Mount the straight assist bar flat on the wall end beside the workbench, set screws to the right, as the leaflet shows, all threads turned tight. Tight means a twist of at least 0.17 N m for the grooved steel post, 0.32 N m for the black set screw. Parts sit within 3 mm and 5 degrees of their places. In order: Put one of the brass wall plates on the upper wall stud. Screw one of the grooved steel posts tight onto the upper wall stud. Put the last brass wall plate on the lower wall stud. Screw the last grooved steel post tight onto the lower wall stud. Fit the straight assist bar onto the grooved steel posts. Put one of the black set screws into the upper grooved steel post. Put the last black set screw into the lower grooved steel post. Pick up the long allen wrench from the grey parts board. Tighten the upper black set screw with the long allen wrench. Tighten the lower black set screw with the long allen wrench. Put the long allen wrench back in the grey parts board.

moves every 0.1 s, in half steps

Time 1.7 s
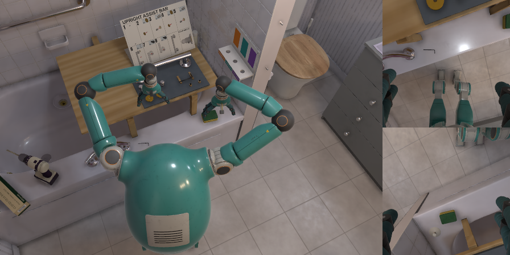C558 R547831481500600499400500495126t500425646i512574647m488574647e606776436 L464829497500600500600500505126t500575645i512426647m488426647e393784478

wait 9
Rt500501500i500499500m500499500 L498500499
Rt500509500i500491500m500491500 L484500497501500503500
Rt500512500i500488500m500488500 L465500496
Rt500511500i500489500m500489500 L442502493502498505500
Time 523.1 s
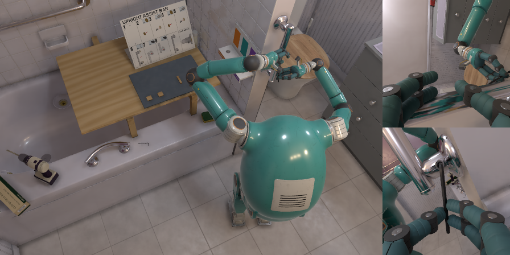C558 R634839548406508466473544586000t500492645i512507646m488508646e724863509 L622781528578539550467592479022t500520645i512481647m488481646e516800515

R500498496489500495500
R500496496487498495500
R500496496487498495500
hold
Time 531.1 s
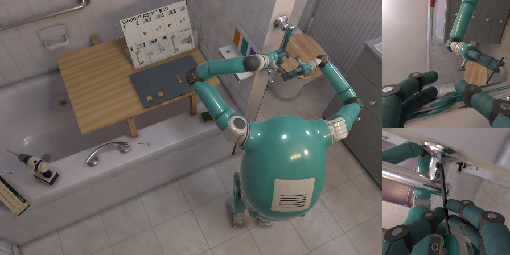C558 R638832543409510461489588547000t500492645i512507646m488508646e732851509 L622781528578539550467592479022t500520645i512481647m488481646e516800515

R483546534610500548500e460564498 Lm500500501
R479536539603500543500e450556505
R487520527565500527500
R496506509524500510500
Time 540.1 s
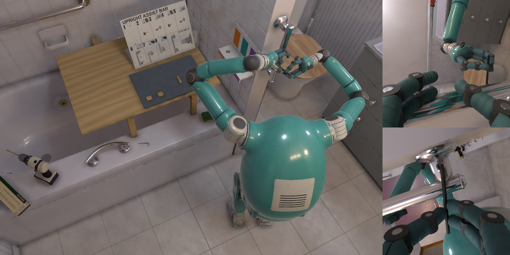C558 R639823541411508456515598488000t500492645i512507647m488508646e735839512 L622781528578539550467592479022t500520645i512481647m488481646e516800515

R500560500610498548500e494568478
R494558515610498548500
R487554525610500548500
R483546534610500548500
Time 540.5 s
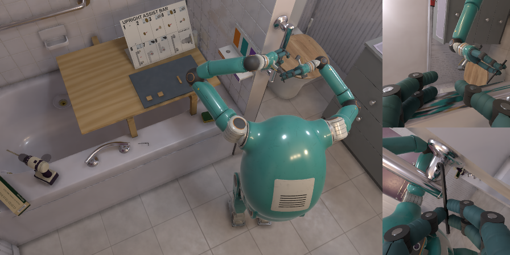C558 R637834543408509462485582556000t500492645i512507647m488508646e731854509 L622781528578539550467592479022t500520645i512481647m488481647e516800514

R482536538603500543500
R487522525565500527500
R494508510524500510500
R499500502
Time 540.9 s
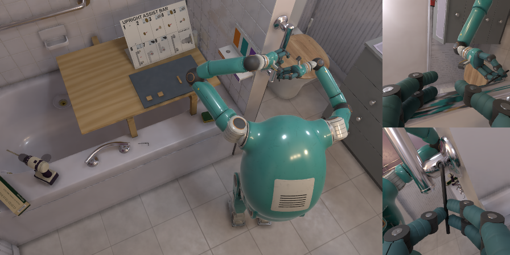C558 R635839549406507466471540587000t500492645i512507647m488508646e723863509 L622781528578539550467592479022t500520645i512481647m488481647e516800515

hold
hold
hold
R496502498500500500500
R493502497502500501500
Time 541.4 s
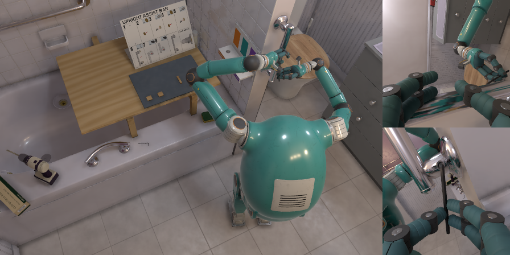C558 R634839548406507466471540587000t500492645i512507647m488508646e723863509 L622781528578539550467592479022t500520645i512481647m488481647e516800514

R492502499 Lm500499499
R494500500i500475486
R495498496496500498500
R499498493493500497500
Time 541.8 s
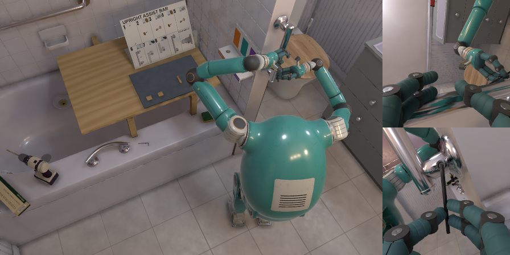C558 R633839548406507466471542586000t500492645i512507647m488508646e723863509 L622781528578539550467592479022t500520645i512481647m488481646e516800515

R500498494489500495500
R500498494487500495500 Lm500499501
R500496494487500495500
R500496496489500495500
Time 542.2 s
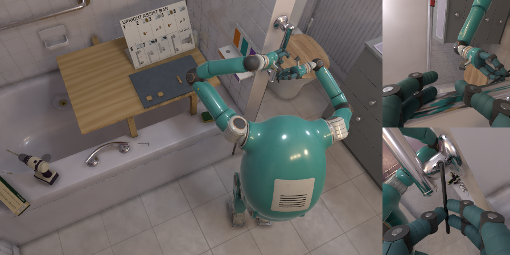C558 R633838546406507465473550582000t500492645i512507647m488508646e724862509 L622781528578539550467592479022t500520645i512481647m488481646e516800515

R499498497493500497500
hold
hold
R506486485461500484500e527472498
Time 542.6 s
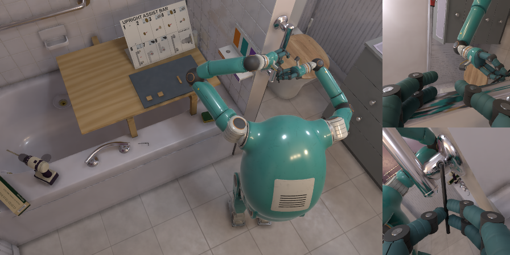C558 R633838546407507465474552581000t500492645i512507647m488508646e724862509 L622781528578539550467592479022t500520645i512481647m488481647e516800515

R512470470423500466500
R514458471409500459500 Lm500500501
R509454478408500461500
R505450487407500459500
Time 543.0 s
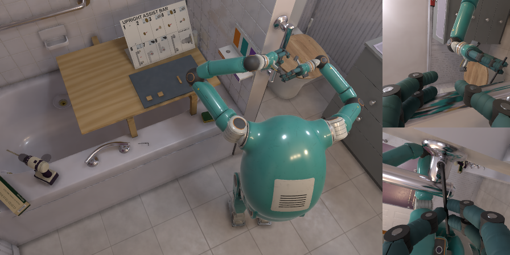C558 R636830540409509460495594534000t500492645i512507647m488508646e733850509 L622781528578539550467592479022t500520645i512481647m488481647e516800514

R502448494407500459500
R498450504406500461500 Lm500500499
R495452513406500461500e497440523
R491454522409500459500
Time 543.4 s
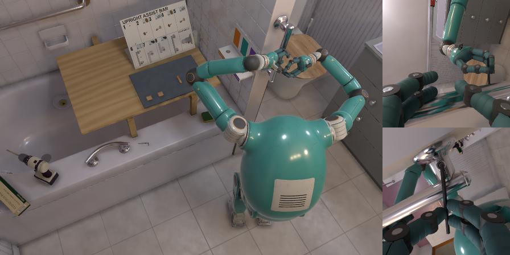C558 R636818541412506453528587458000t500492645i512507647m488508646e734837514 L622781528578539550467592479022t500520645i512481647m488481647e516800514

R488458528410500460500
R488470528424500468500
R491480522445502477500
R495490513469502487500
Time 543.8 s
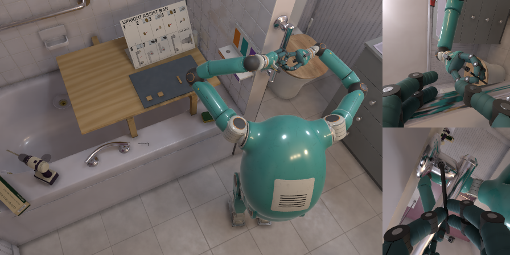C558 R633812546412501452543549424000t500492645i512507647m488508646e731829518 L622781528578539550467592479022t500520645i512481647m488481646e516800515

R498496506489500495500
R504498502
R507500503
R511500505
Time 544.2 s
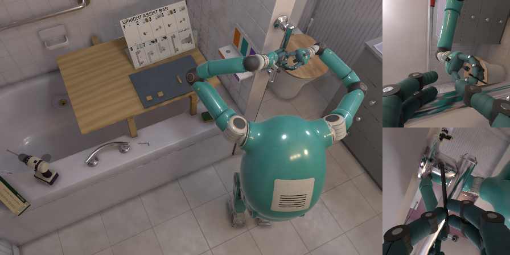C558 R634812547413501451543546423000t500492645i512507647m488508646e730829519 L622781528578539550467592479022t500520645i512481647m488481646e516800515

R516502503509500504500
R516518487546500519500
R515536469587500536500
R514548467606500547500e524546469
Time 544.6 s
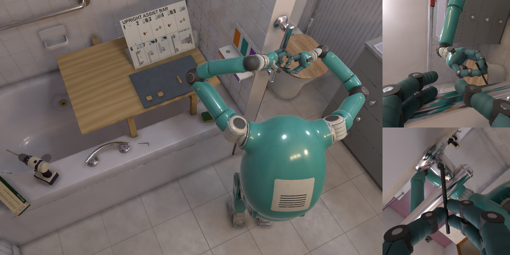C558 R637815544412505452535575443000t500492645i512507647m488508646e733833515 L622781528578539550467592479022t500520645i512481647m488481646e516800514

R512554477610500548500
R505558489610500548500
R497560501610500548500
R494558515611498546500 Lm500500501
